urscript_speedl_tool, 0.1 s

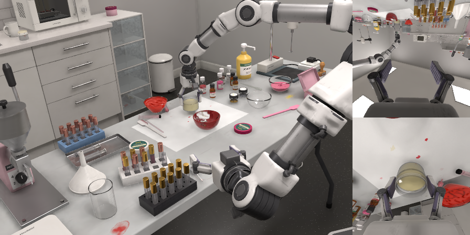R 11 660 1477, -2 99 10, -96 1 -27, 71. L 50 478 746, -29 14 95, -96 -1 -29, 91. Camera 717, -4 45 89, 100 8 0

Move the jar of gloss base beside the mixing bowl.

speedl(in_tool([-0.072, -0.017, 0.036, -0.06, -0.02, -0.59]), a=5) # right
rq_move(102) # right
speedl(in_tool([0.000, 0.000, 0.000, 0.00, 0.00, 0.00]), a=5) # left
rq_move(14) # left
